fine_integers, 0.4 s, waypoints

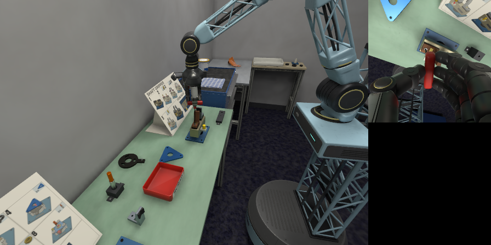R 706 28 1113, -3 -8 -100, 25 -97 7, 12, tips 0 -19 175, 30 17 178, 0 17 178, -30 16 178. Camera 573 858 1511, 19 -82 -53, -98 -20 -4
70593,2798,111320,30396,3858,-641,1200,0,-1874,17511,3034,1691,17759,0,1656,17756,-3035,1605,17770

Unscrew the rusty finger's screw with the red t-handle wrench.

70676,2900,111207,26683,14712,-67,0,0,306,16527,3034,500,17309,0,391,17265,-3034,236,17197
